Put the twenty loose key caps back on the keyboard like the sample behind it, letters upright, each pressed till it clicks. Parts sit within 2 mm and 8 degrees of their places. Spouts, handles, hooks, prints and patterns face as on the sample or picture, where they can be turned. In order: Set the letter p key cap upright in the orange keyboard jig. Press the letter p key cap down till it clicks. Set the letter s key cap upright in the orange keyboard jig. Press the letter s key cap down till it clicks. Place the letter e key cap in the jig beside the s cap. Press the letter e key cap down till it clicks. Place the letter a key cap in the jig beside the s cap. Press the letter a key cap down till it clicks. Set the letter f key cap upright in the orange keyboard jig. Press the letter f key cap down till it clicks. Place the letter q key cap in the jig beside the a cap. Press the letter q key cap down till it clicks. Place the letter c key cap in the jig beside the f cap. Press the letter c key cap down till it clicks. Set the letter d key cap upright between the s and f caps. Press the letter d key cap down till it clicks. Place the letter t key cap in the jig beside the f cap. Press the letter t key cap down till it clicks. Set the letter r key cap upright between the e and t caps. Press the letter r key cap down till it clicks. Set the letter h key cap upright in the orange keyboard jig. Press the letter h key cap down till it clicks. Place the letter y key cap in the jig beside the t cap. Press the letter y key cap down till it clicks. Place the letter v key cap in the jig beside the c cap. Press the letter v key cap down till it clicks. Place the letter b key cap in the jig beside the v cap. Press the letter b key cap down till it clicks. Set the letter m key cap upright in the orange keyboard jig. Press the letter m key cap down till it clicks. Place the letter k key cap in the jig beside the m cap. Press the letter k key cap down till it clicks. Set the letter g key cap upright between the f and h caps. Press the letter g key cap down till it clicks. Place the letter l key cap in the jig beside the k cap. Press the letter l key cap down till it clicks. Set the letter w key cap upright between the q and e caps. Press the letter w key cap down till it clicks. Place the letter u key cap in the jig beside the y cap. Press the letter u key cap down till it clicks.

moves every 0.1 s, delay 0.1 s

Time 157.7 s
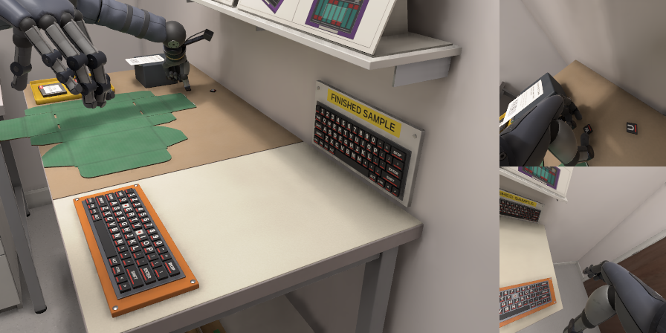C528 R445537379500600500594500467096t515488623i521606624m504606625r487607622l472604602e385506316 L450614603514599504528500404015t517474606i517432607m506457574r490460566l478461559e386537537

L503509498500494501500i500505500
L501506499i500505500
L500502500500499500500t500499500
Lt500498500i500505500
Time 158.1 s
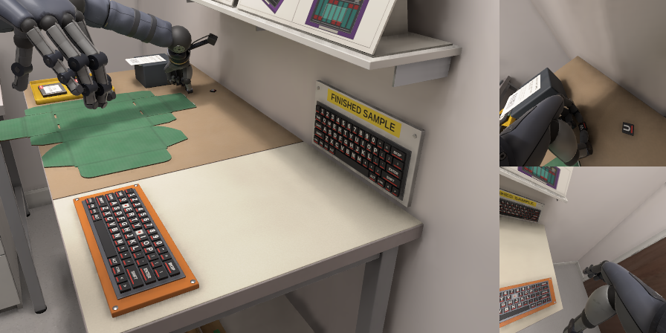C528 R445537379500600500594500467096t515488623i521606624m504606625r487607622l472604602e385506316 L451617603513599505535500406007t517469606i518438608m506457574r490460566l478461559e391539535

Lt500497500i500505500
Lt500496500
L500497499t501500500i500501500
L500492499t501498498i501503498m500500498r500499498l500500499
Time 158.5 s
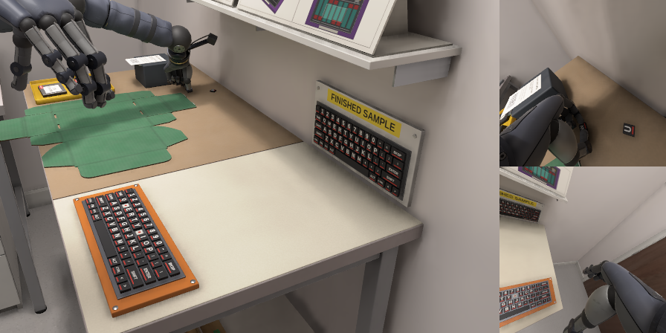C528 R445537379500600500594500467096t515488623i521606624m504606625r487607622l472604602e385506316 L451616603513599505535500406004t517468607i518441608m506457574r490460566l478461559e391539535

L499484492500505500500t501498498m500500497r500500497l501500497
L498476480500511500500t500496498i501504498m500500497
L497476465500518500500m500500497r500500497
L497481452500524499500m500500497r500500497l500500498
